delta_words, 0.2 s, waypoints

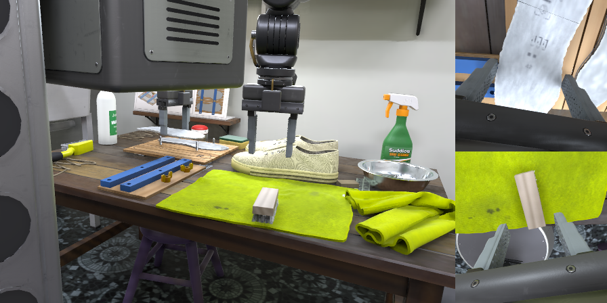R 88 156 676, 0 100 0, 97 0 -24, 60. L -152 200 1084, -1 100 -1, 56 1 83, 86. Base. Camera 291, 1 24 97, 100 -4 0

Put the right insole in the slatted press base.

R right 0 L right 10 down 1 away 11 ccw 13 close 10 B500500500
